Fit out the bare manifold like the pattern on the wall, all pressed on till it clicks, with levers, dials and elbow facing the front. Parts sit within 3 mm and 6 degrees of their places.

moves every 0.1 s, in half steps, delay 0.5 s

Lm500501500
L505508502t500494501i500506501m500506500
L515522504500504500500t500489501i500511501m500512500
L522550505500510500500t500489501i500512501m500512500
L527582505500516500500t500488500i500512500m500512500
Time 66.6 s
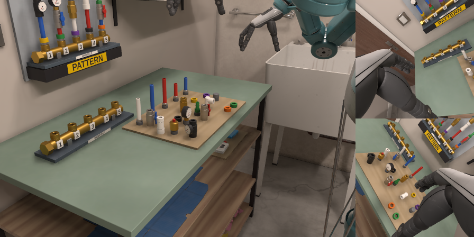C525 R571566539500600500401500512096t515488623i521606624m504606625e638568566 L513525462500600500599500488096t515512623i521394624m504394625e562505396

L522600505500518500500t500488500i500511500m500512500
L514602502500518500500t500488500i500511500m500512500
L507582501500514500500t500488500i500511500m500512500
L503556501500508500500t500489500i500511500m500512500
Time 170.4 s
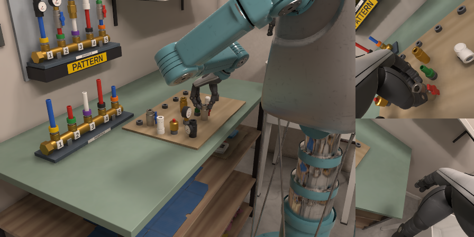C525 R606566595500600500436500577096t515488623i521606624m504606625e673568568 L524615528500600500594500466019t515473624i521439626m504440626e500559465

L478440501500516500500t501488497i499509497e467460491
L458420504500526500500e453442476
L427418505500538500500t501486496i499510497m500505498e444424447
L401428507500548500500t501485496e443414421
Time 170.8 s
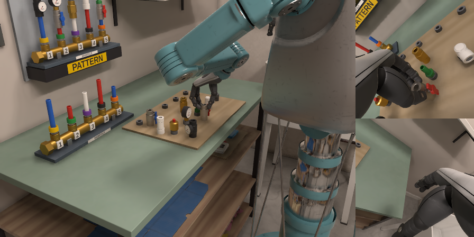C525 R606566595500600500436500577096t515488623i521606624m504606625e673568568 L524614528500600500594500466017t515471624i522440626m504438625e500559465

L384444508500554500500e454414407
L376458510500558500500
L374464509500562500500
L374464509500562500500
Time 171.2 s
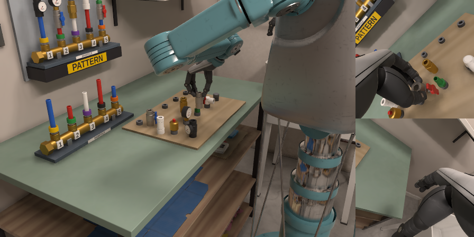C525 R606566595500600500436500577096t515488623i521606624m504606625e673568569 L515599529500600500586500449017t515471624i521440626m504438625e491547459

L381466510502558499500
L388468511503554501500e493464499
L390470510501550502500e493472519
L387470509501548502500
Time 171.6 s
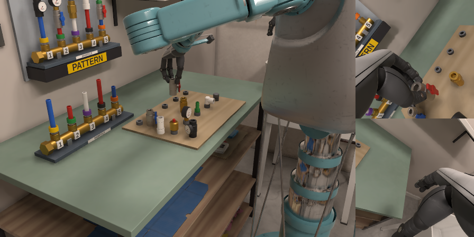C525 R606566595500600500436500577096t515488623i521606624m504606625e673568568 L490589531500600499558499418016t515470624i522440626m504438625e484531441

L392478509500544500500
L400490509501534502500
L424504507501524502500
L455516503501516502500
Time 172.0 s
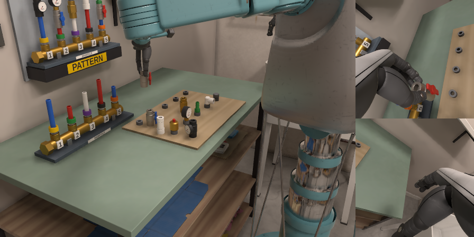C525 R606566595500600500436500577096t515488623i521606624m504606625e673568568 L465583533500600499522499402016t515470624i522440626m504438625e482523439

L479518499
L493510499
hold
L500500500
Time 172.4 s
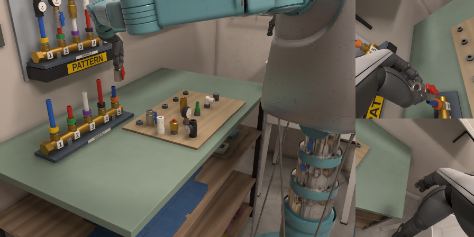C525 R606566595500600500436500577096t515488623i521606624m504606625e673568568 L445580535500600500496500400016t515470624i522440626m504438625e482525454

L499500498500500500500
hold
hold
L502500499499500498500
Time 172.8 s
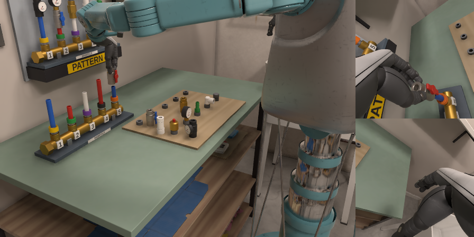C525 R606566595500600500436500577096t515488623i521606624m504606625e673568568 L442582535500600500493500400016t515470624i522440626m504438625e483527457

L504504498502500495500
L503508496505498491500
L503510496
L502510499
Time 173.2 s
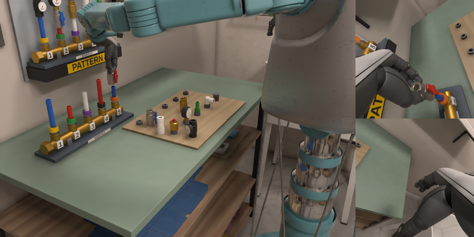C525 R606566595500600500436500577096t515488623i521606624m504606625e673568568 L442583535500600501493500400016t515470624i522440626m504438625e483527457

L501510502
L500512500
L500512500
L500512500
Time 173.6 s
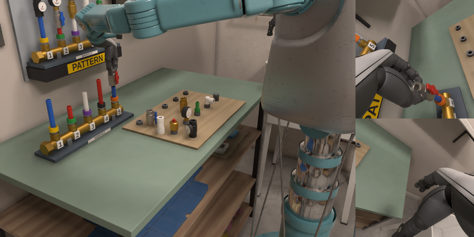C525 R606566595500600500436500577096t515488623i521606624m504606625e673568568 L443584534504600502494503400016t515470624i522440626m504438625e483528457

L500512500
L500510500
L500510500
L501510497
